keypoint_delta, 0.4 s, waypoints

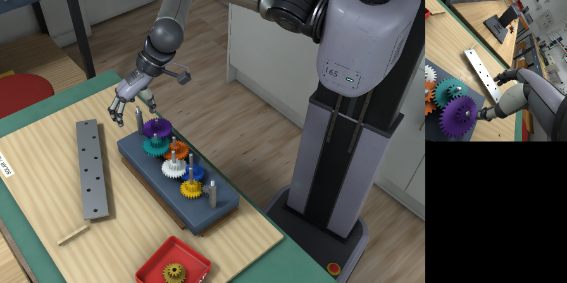R -171 706 731, 0 100 0, -88 0 -47, 66, tips 12 0 104, 20 79 105, 5 79 105, -8 34 55. Base. Camera 1730, 0 74 68, 100 -1 0

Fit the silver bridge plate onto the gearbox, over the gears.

R378607459511500482488499519t500500500i500500500m500500500r500500501 B500500500
